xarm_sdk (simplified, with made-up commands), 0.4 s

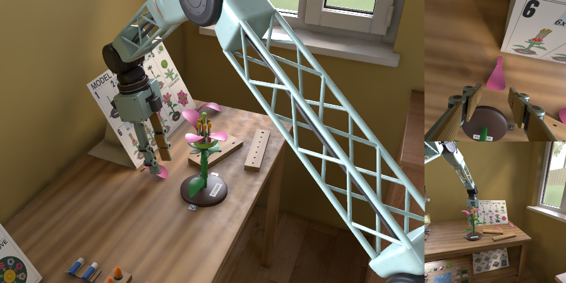R 764 -446 62, -26 0 -96, 1 -100 0, 60. Base. Camera 181 591 943, 31 -77 -57, -93 -38 1
arm.set_servo_cartesian([763.8, -445.6, 62.4, -179.9, 15.4, 0.4])
arm.set_gripper_position(291)
base.move(0.0, 0.0, 0.0)

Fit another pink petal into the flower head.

arm.set_servo_cartesian([758.4, -445.6, 40.6, -180.0, 15.2, 0.4])
